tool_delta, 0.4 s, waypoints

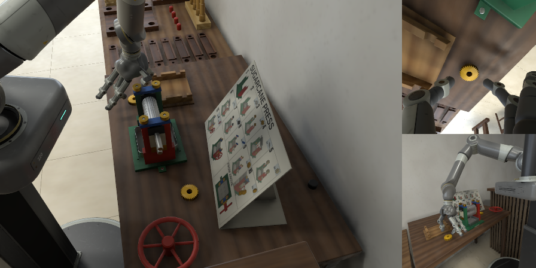R -252 783 965, -13 98 16, -77 0 -64, 63, tips 0 -44 176, 30 122 159, 0 42 178, -30 124 157. Base. Camera 845, 0 73 69, 100 0 0

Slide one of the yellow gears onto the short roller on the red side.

R505500510498500491501t500500500i500503497m500500500r500500500
